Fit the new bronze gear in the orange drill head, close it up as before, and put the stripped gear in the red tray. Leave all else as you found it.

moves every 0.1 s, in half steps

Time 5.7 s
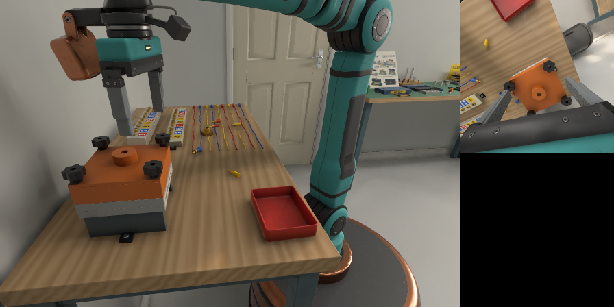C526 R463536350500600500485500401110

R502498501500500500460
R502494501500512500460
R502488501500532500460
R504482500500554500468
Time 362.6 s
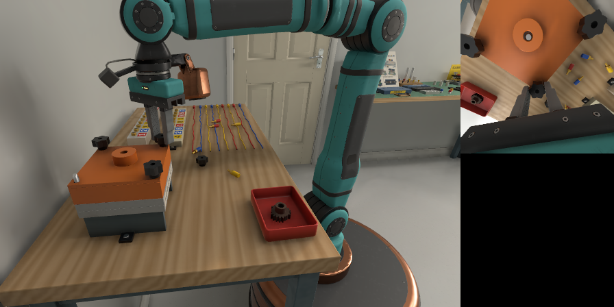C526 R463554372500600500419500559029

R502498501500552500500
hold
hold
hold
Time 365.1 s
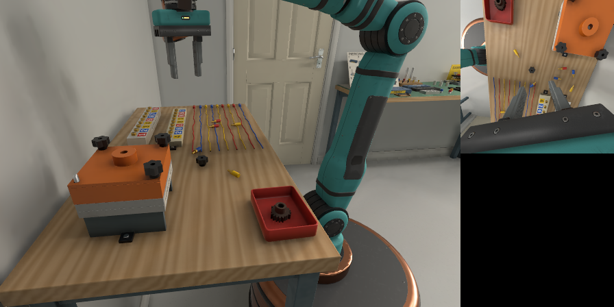C526 R475524395501600500416500445046

R521508536502396501500
R519522530499392502500
R517534526500386500500
R514546523500380500500
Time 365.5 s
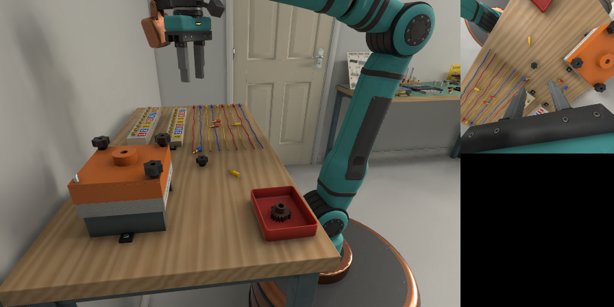C526 R477528400500600500459500409046

R511556521500378500500
R511566516500376500500
R509574512499374502500
R507582509499374502500
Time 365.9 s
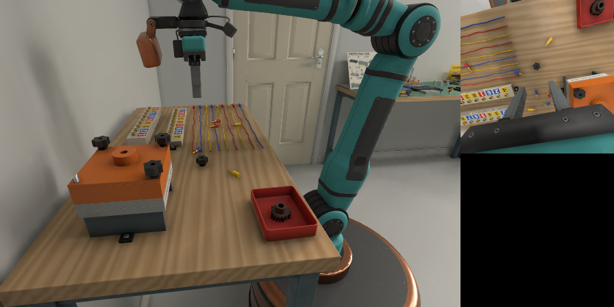C526 R479538402500600500523500403046

R505588508499374502500
R504594505500374500500
R503598502500374500500
R503600502500374500500
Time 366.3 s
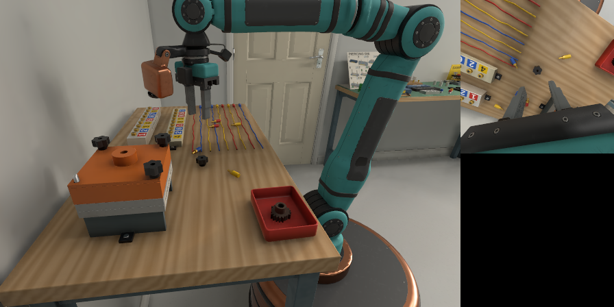C526 R479553403500600500578500438046

R502600501500374500500
R502600501500376500500
R503598499500380500500
R503584499500398500500
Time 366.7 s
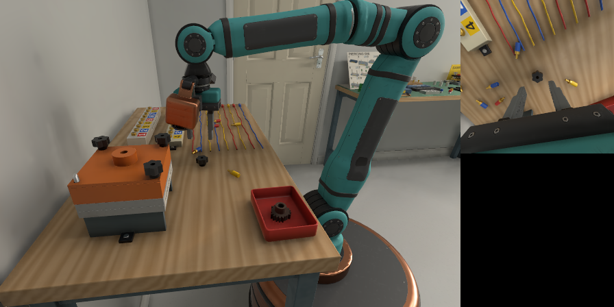C526 R479566403500600500600500490046

R503564499500420500500
R502538501500450500500
hold
hold
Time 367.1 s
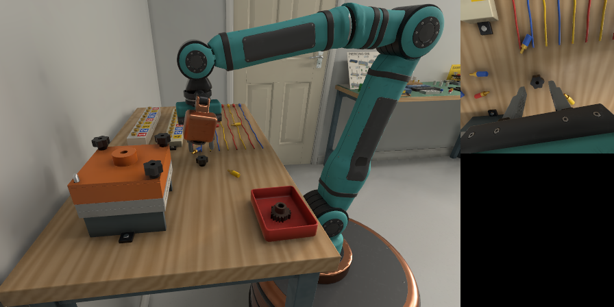C526 R479575403500600500597500526046

hold
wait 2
R503512499
R503526499
R503540499
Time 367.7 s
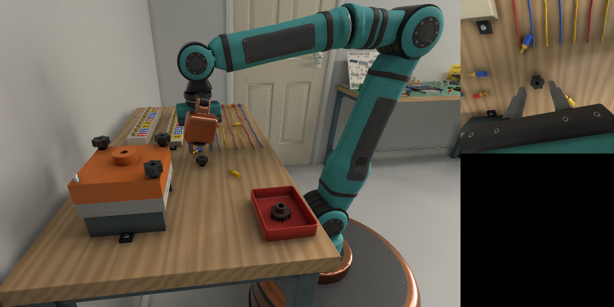C526 R479576403500600500597500526046

R503544499
R501540498
R501532498
R503522499
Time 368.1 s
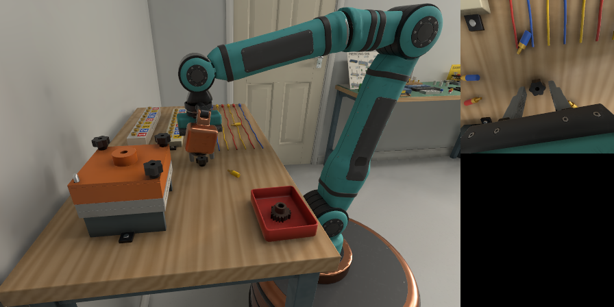C526 R479583403500600500597500526046

hold
hold
hold
hold
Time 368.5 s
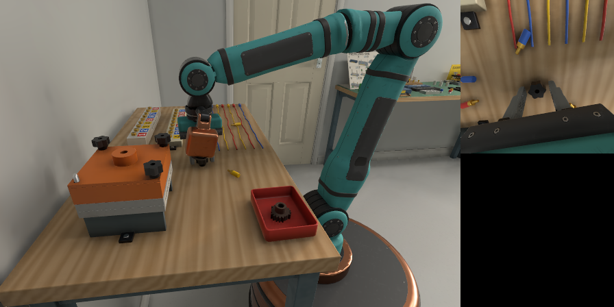C526 R479584403500600500597500526046

R502498501500498500460
R502498501500498500460
R502498501500500500469
hold
R500486500
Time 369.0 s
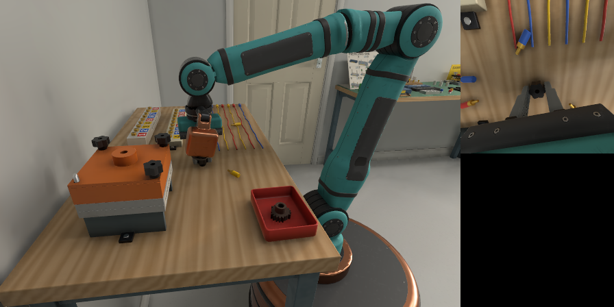C526 R479584403500600500596500526030

R500464500
R499434497500498500500
R499400495499496502500
R495378485500490500500
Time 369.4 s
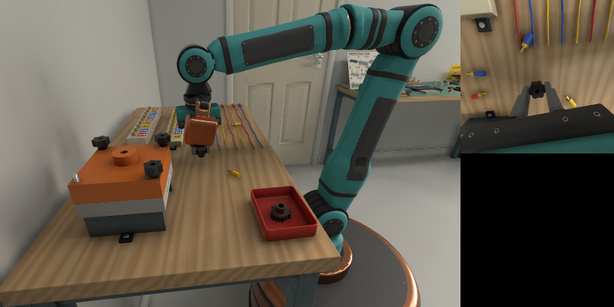C526 R479577403500600500596500527030

R485364475500484500500
R474368457500474500500
R461376440500464500500
R451392422500452500500
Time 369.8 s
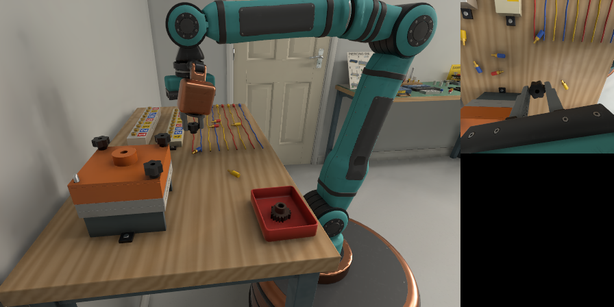C526 R475555396500600500592500540030

R440410406500442500500
R432430395498436499500
R427450384498430499500
R424466381498426499500
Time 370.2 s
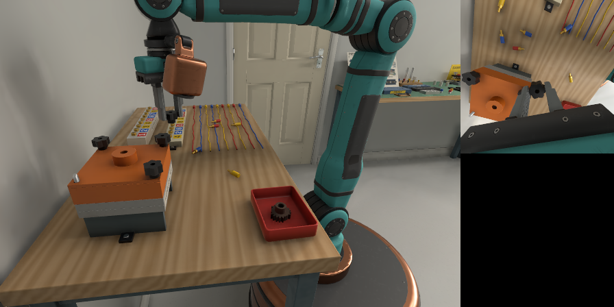C526 R464544381500600500573500568030

R422480377500424500500
R422488377500424500500
R420494376500424500500
R422498377500422500500
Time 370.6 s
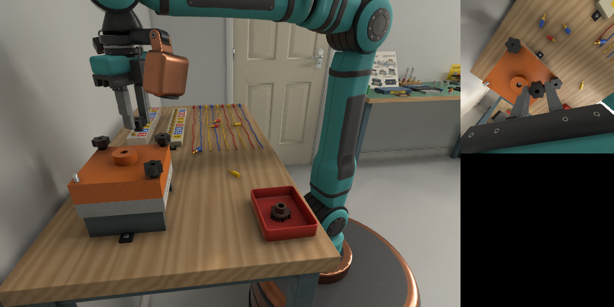C526 R452542362500600501541499591030

R422502377499420502500
R423508380497418501500
R425516383497416501500
R435526401498422499500
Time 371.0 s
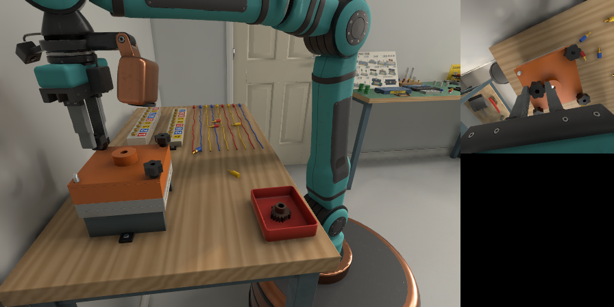C526 R440544344500600500499500600030

R452532427500434500500
R473530456500454500500
R489518479499474502500
hold
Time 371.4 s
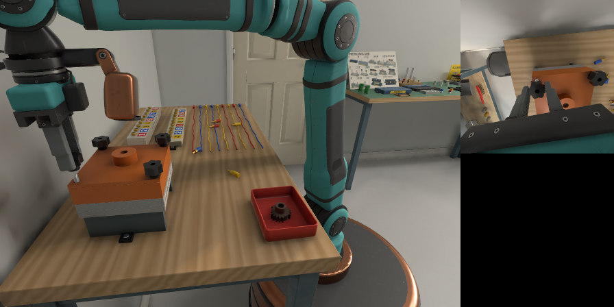C526 R435549336500600500474500597030

hold
R502498501
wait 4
R502496504
hold
hold
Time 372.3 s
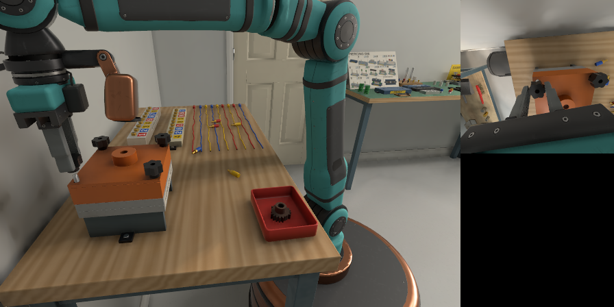C526 R435549336500600500473500596030

R503504502
R503510502
R503514502
R502516504
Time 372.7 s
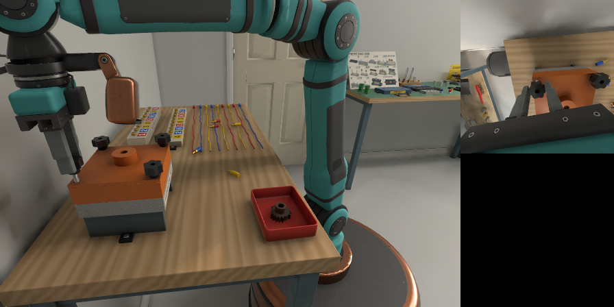C526 R435550336500600500473500596030

R501516503
R501514503500508500500
R502510501500546500500
R503504502500592500500
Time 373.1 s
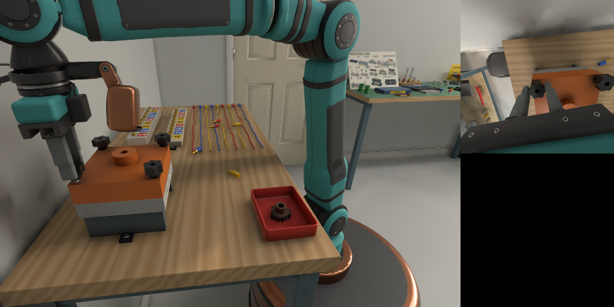C526 R435553336500600500478500598030

R503500502500630500500
R503500502500650500500
R503500502500656500500
R502500504500658500500
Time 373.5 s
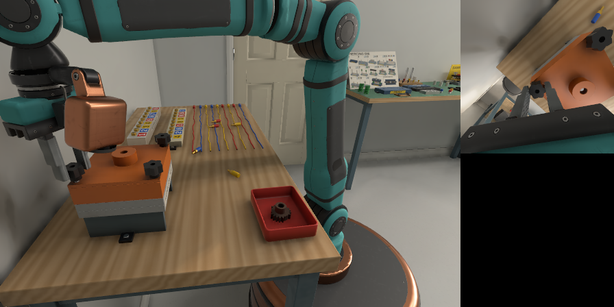C526 R435553336500600500547500588030

R502500504500660500500
R502500504500660500500
R502500504500660500500
R502500504500652500500
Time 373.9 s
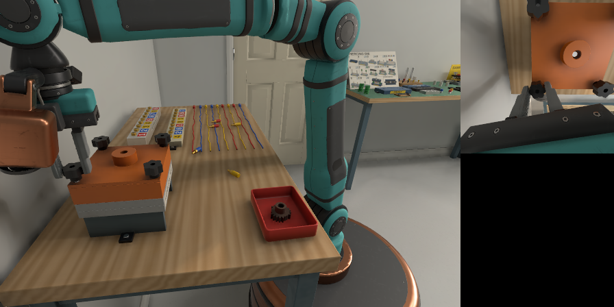C526 R435553336500600500597500525030

R502500504500614500500
R502498504500568500500
hold
hold
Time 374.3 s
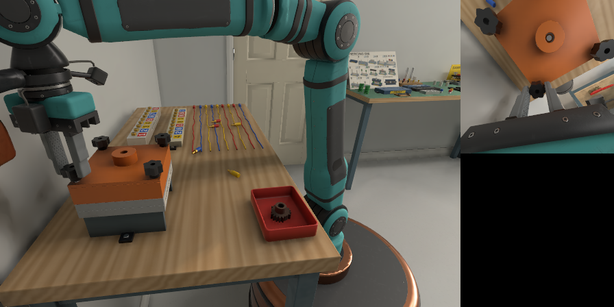C526 R435553336500600500597500477030

R503498502500504500500
hold
hold
hold
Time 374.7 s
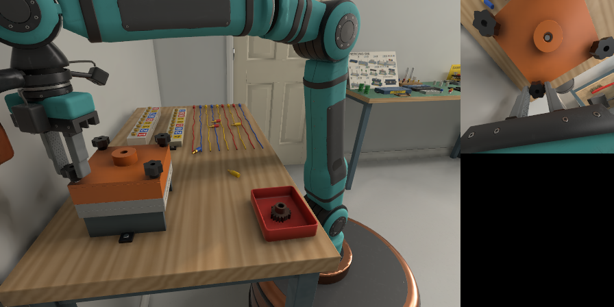C526 R435553336500600500597500475030

R502498504500454500510
R502498504500406500500
R502498504500364500500
R503496502500348500500
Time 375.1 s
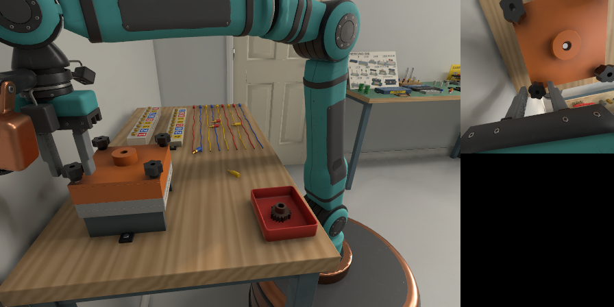C526 R435553336500600500598500520040

R503496502500344500500
R503496502500342500500
R502496501500340500500
R502496501500340500500
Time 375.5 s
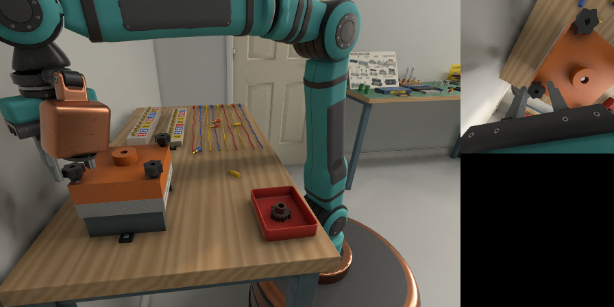C526 R435553336500600500552500586040

R502496501500340500500
R502496501500348500500
R503496502500388500500
R503498502500432500500
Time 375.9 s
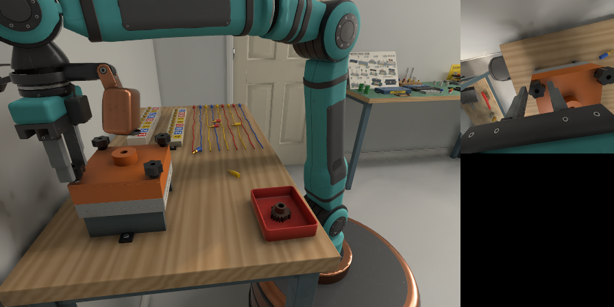C526 R435553336500600499481501598040

hold
hold
R502496501
hold
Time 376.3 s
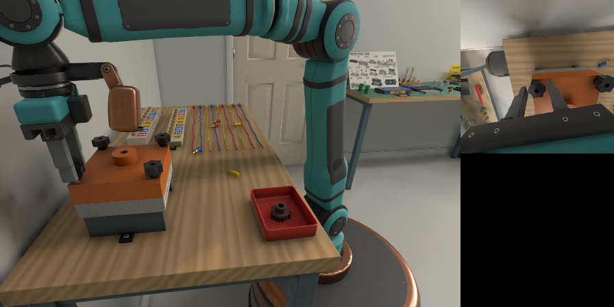C526 R435553336500600500473501596040

R502496501502508501460
R502498501502548501500
R501498503500592500500
R501498503500632500500
